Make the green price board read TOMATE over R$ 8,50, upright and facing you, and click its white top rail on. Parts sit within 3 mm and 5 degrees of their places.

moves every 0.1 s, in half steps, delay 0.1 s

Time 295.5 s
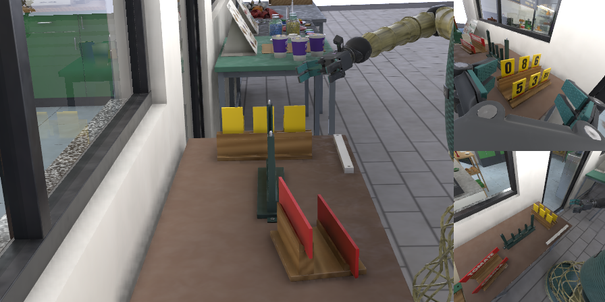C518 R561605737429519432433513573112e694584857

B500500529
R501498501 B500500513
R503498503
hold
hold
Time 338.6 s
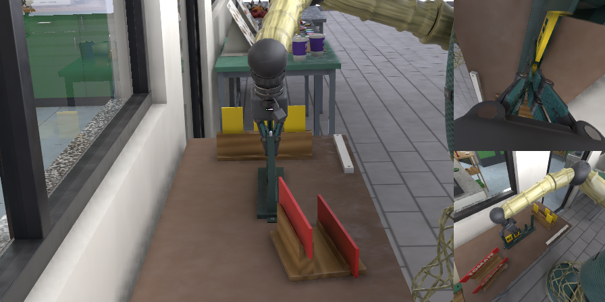C518 R522619617503595531400501506005e556536710

hold
R500502500500500500524
hold
hold
hold
R500486500
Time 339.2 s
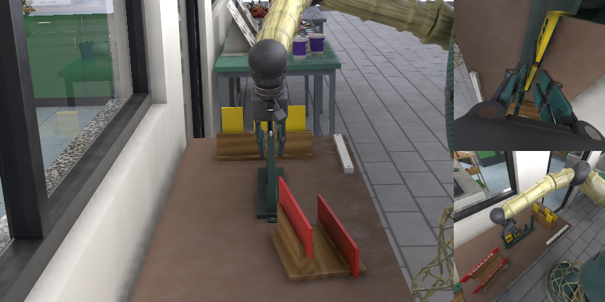C518 R522620617503595531400501506030e556537710

R503462500
R505442514503492500500
R508428539504482499500
R512432562506474500500
R515444575508468500500
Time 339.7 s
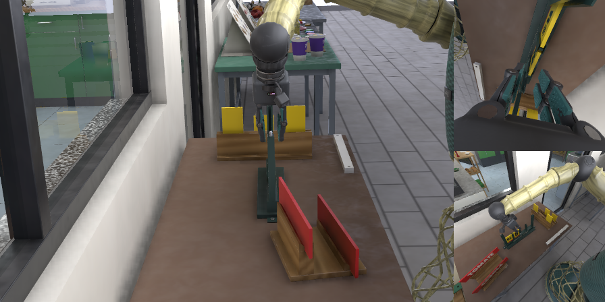C518 R523609621501595532400501499030e558530714

R518460578508464500500
R518472578508462500500
R517478579510464502500
R516482582510464502500
R518484580508464503500
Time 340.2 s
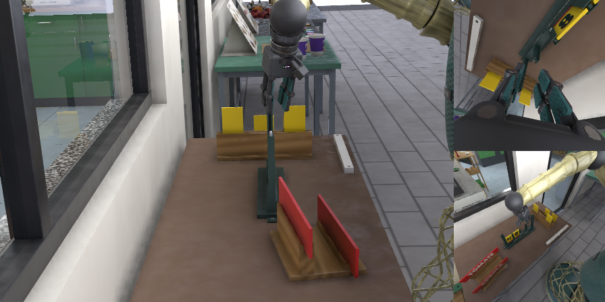C518 R528598642487592537406500466030e563519734

R517488579508464503500e521486583
R517490579508464503500
R518494578508464503500
R518498578507464505500
R518500578505464506500
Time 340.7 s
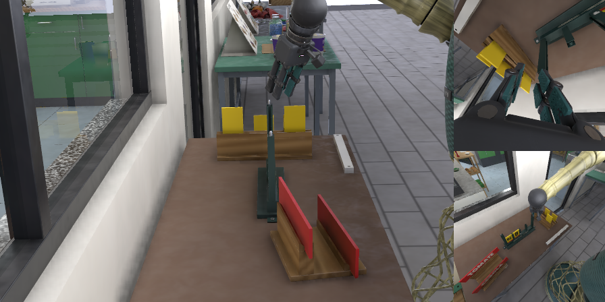C518 R532595664470588536423500436030e570514757

R517502579505464506500
R518506578505466506500e538510597
R517508576505466506500e541518600
R517512576505464506500
R518516578502464506500
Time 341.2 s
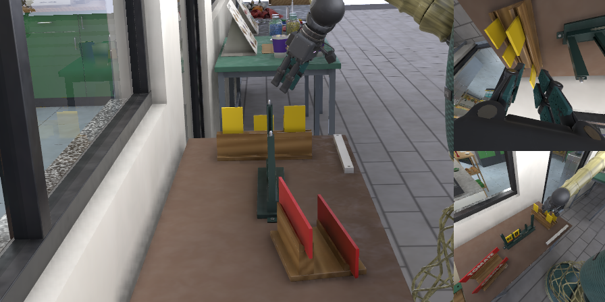C518 R537596685454584527449500414030e581515784

R518522578502464506500
R518530575502464506500e563550610
R518542575501466507500
R515548565501470507500
R513552550500476506500
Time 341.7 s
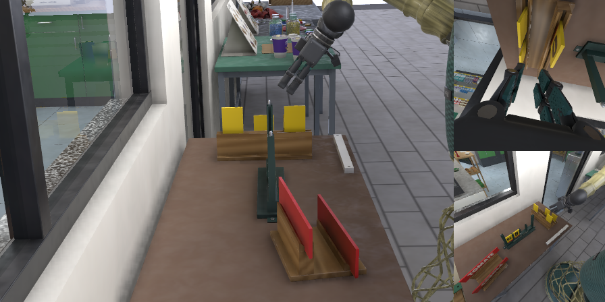C518 R542604706441580511481500402030e598527814

R509550532501484504500
R505540517501492501500
R502528506500496500500e501524510
R501518501e497518505
R500510500
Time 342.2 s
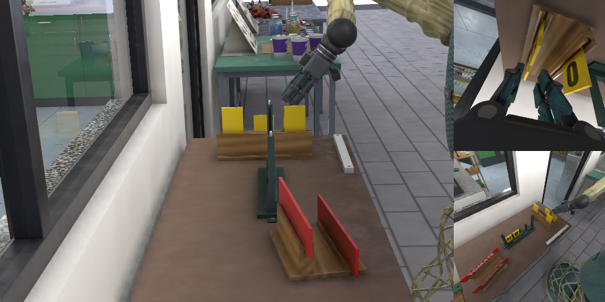C518 R544616715438578503495500400030e605538826

R500506500
hold
hold
R500500500
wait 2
R499512499
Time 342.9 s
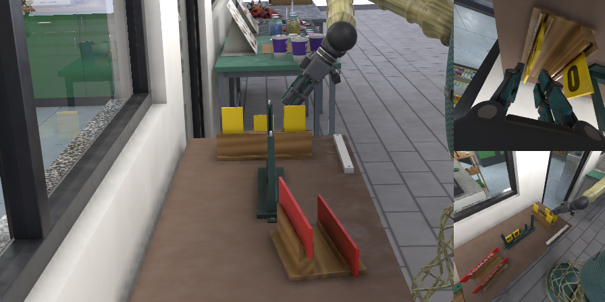C518 R544617715438578503495500400030e605539826

R499526499
R499534499
R500532497
R501524499
R501514499
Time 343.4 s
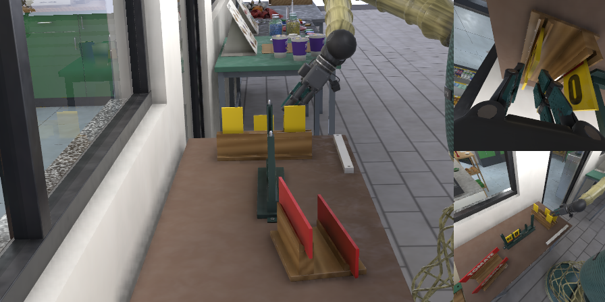C518 R543624715438578503495500400030e602542825

R500506500
hold
hold
hold
R500500497500500500470
hold
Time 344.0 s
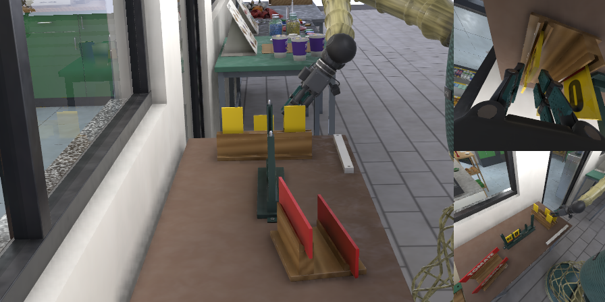C518 R543626715438578503495500400030e602542825

hold
hold
hold
hold
R500486500
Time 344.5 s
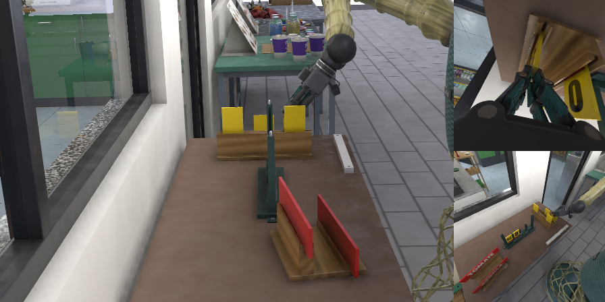C518 R543626715438578503495500400005e601542824

R500462500e515486505
R500434497500502500500e520472504
R498412491500506500500e517454495
R494398481500510500500e507438478
R492396470501516499500e491430460
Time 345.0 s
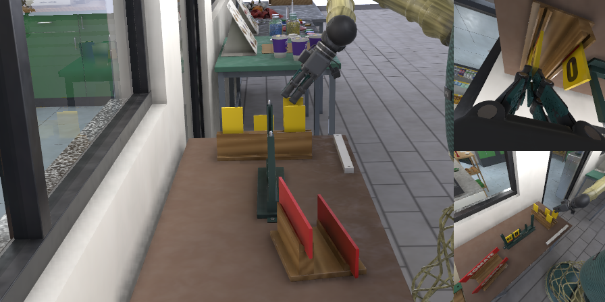C518 R543610714438578504492499400005e605536825

R490402458501524499500e473424436
R485408447501530501500e460420415
R482416438501534501500
R481428434501536499500
R481440431500538500500
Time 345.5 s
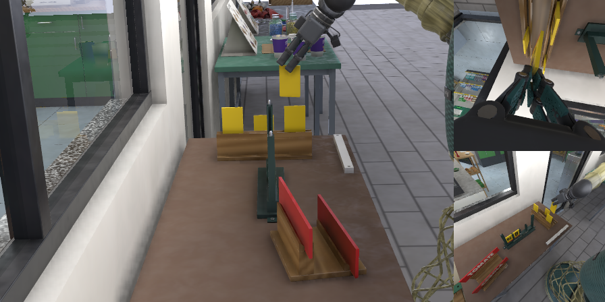C518 R540585701441578520467500406005e598516807

R483450432501538501500
R483460432501538501500e460458391
R483466432501538501500e461468393
R481472434500538500500
R481476434500538500500e475468394
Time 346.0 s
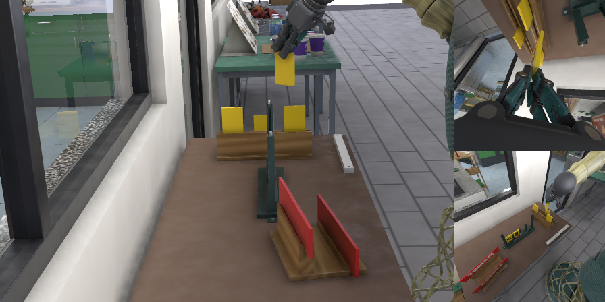C518 R535573682453578540436500423005e587502777

R484482434501536501500e494454385
R486488433500536503500e504452381
R486492433500536503500e510454379
R484496434500538500500e502472385
R484502434500538500500e498486389
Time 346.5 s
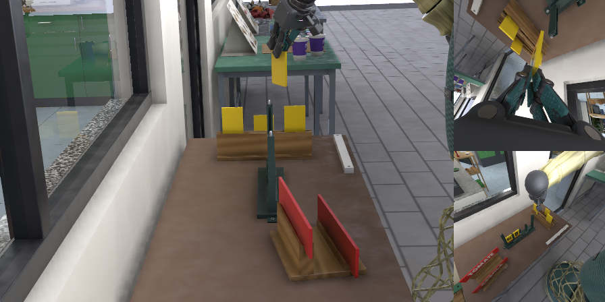C518 R531569664469578554413500451005e585491745

R481512434499536501500e504490387
R483518432499536501500e498504392
R486526433499536501500e498512392
R484542437500536503500e496520394
R485558438500534503500e481540407
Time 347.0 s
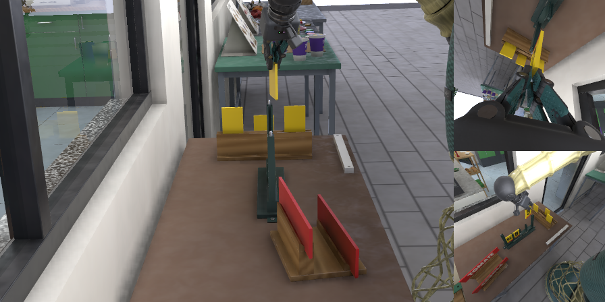C518 R526575645491579561401500485005e584490714

R489566448500526500500e470550433
R492566467500518500500e471546456
R497556484499510501500e480532475
R499542493499504501500
R500526497
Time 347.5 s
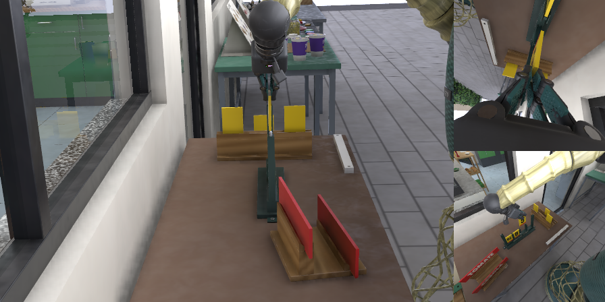C518 R523591635502578562400499504005e578501697

R500516500
R500510500
R500504500500502500500
R500502500
hold
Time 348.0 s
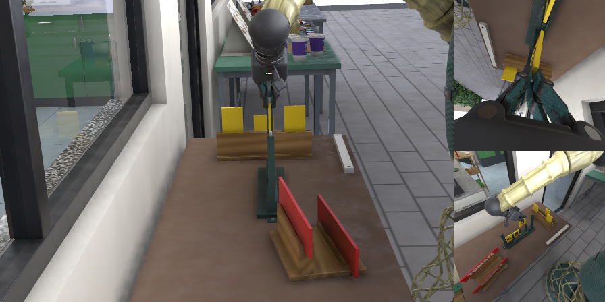C518 R523594635503579562400499505005e577503696

hold
hold
R501508499
R501516499499498499500
R501520499
R501518501
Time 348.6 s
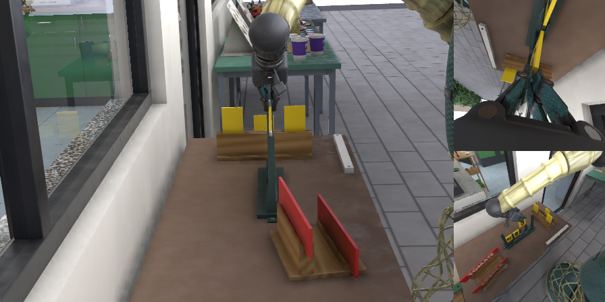C518 R523597635503579562400500504005e576504696

R501524501
R500534500
R501550499
R501562499
R501564499
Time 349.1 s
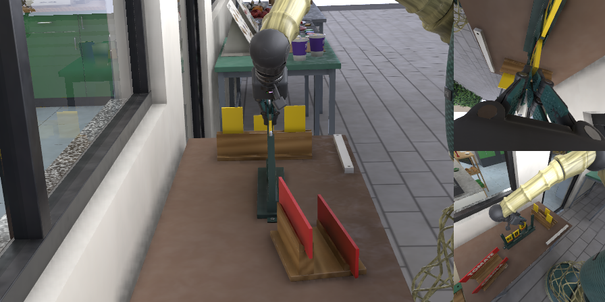C518 R523607635503579562400500505005e573508695

R501558499
R501542501
R501526501e498508491
R503510500e502500493
R501502499
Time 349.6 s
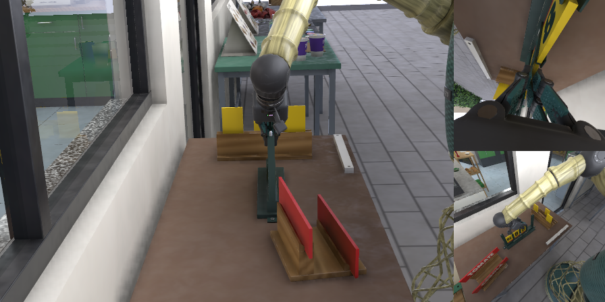C518 R523619635503579562400500505005e570515693

hold
hold
R501500501500500500524
hold
hold
R500498500
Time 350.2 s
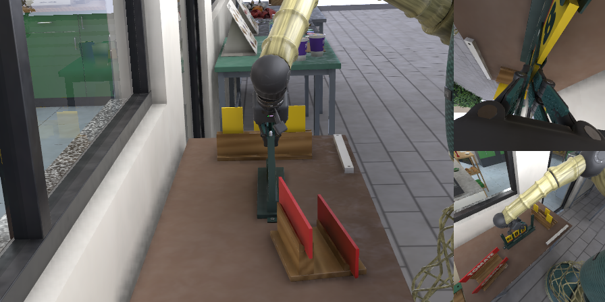C518 R524619635503579562400500505017e570515692

hold
hold
R500488500
R500464500
R502440506500494500500
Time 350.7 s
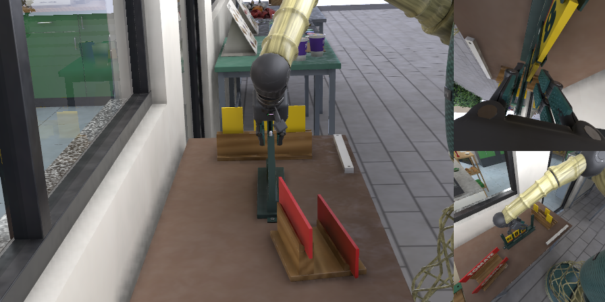C518 R524617635503579562400500505030e570514692

R507422520500486500500
R512422535500476500500
R517442544500468500500
R517462546500464500500
R517474546501464499500
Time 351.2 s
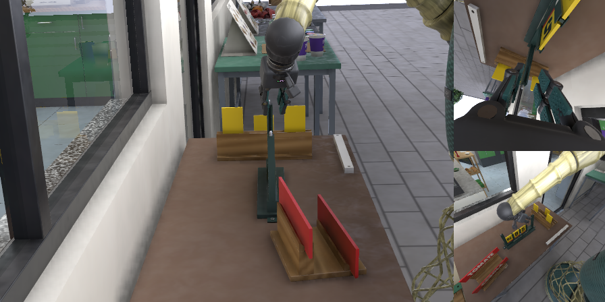C518 R526600643489579561401499484030e577500703

R518480548501464499500
R518486548500464500500
R518490548500464500500
R518494548501464499500
R518498548501464499500
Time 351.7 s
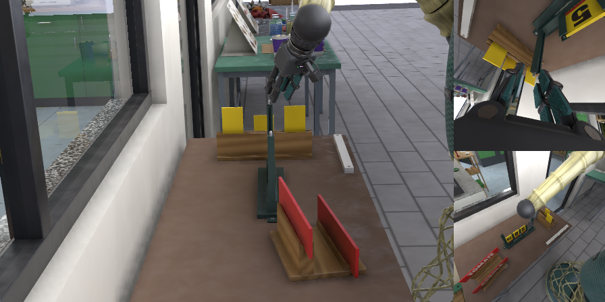C518 R531595656469578554413499450030e583490721

R518500548500464500500
R518500548499462499500
R520502546499462499500
R518504548500464500500
R518506548500464500500
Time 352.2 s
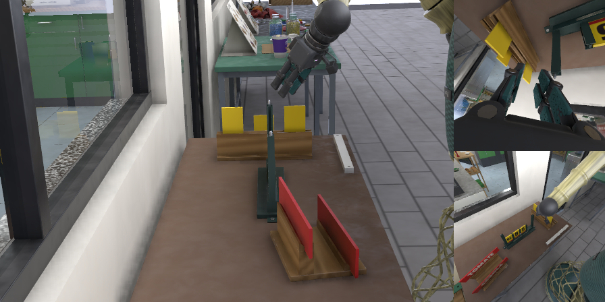C518 R536596669452578539436499423030e589485741

R520508546500464500500
R520510546500464500500
R518512548501464499500
R520514546501464499500
R519518545500464500500
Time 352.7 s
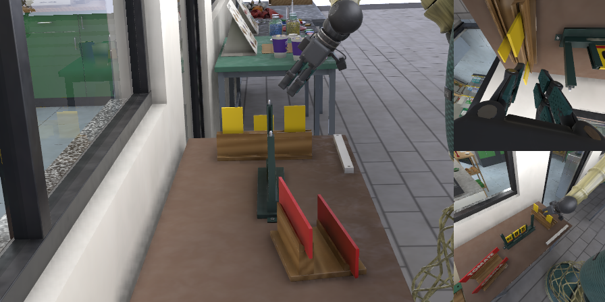C518 R541598682441578521466500406030e596486764

R516518542499468499500
R515518535499472499500
R513518526500478500500
R509516516500486500500
R505512509500492500500
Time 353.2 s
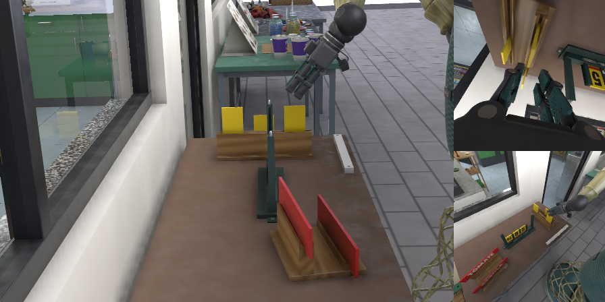C518 R545603692438578505492500400030e602492786

R502510506500494500500
R501506504
R501504501
hold
hold
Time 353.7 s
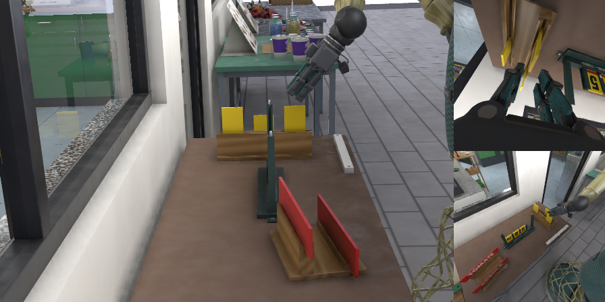C518 R546605693437578502496500400030e603494789

hold
R499512499
R499524499
R499528499
R500526500
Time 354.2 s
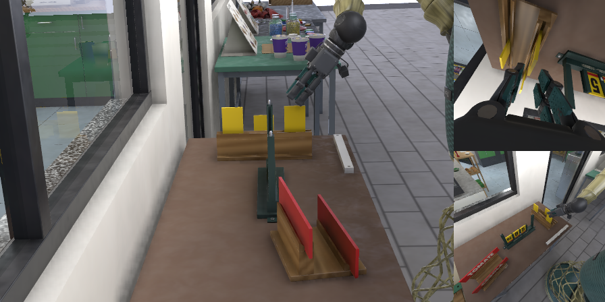C518 R546609693437578503496500400030e601495788

R501518499
R501512499
hold
hold
hold
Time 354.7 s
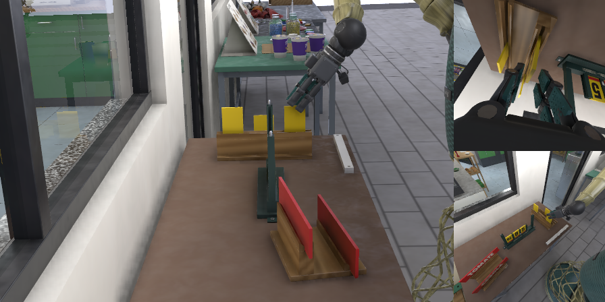C518 R546613693437578503495500400030e598497787

R499500499501502499470
hold
R499500499500500500500
hold
hold
hold
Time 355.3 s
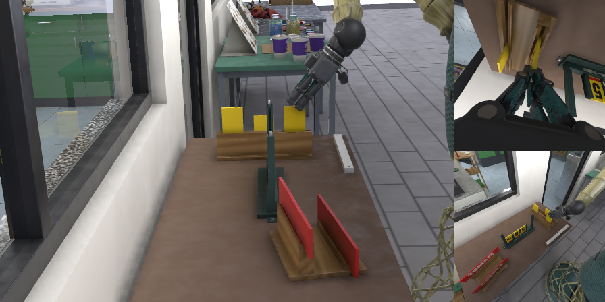C518 R545613693438578503495500400005e597497787

R501486499
R501464499
R498440494500506500500e531470499
R493424483500518500500e528458475
R485426471501528499500e517450447
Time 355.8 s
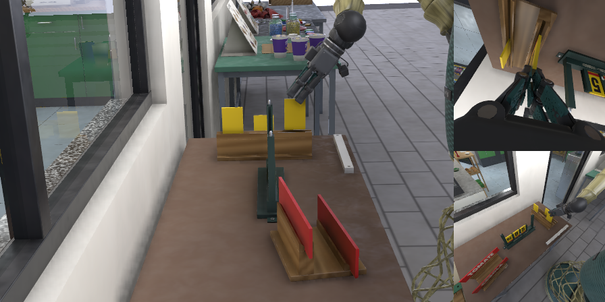C518 R545605693438578504493500400005e602493787

R481438463501534499500e503454425
R480450462501538501500e493462417
R481458463501538501500e488468417
R482464465500538500500
R482468465500538500500
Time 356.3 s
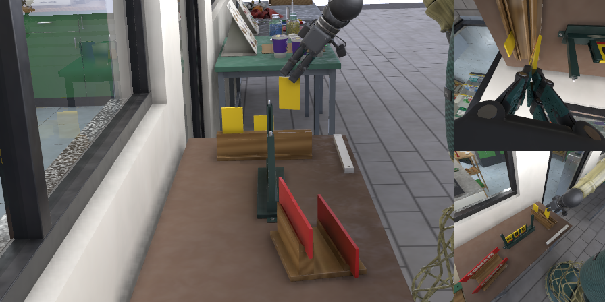C518 R541589684443578523463500407005e603482769

R482472462501536501500
R481474461501536501500
R481476463500536500500
R481476463500538500500
R484478464500538500500
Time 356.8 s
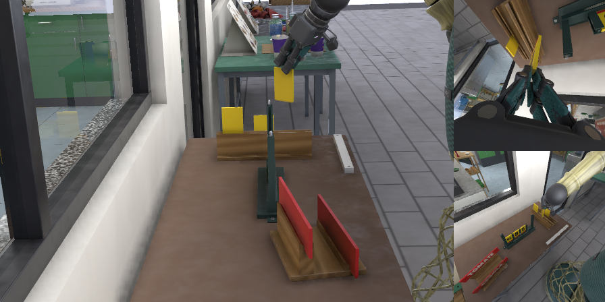C518 R536582674454579542433500426005e599478748

R482480462501536501500
R482482462501536501500
R482484462500536500500
R482486465500536500500
R482488465501536501500
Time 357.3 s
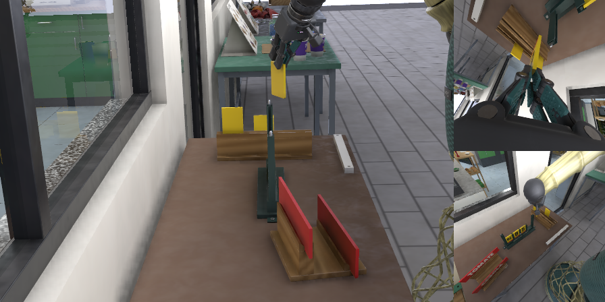C518 R531576664472579555411500454005e595479729

R482490462500536503500
R484492461500536503500
R485496465500536500500
R486502469500532500500
R487506474500526500500
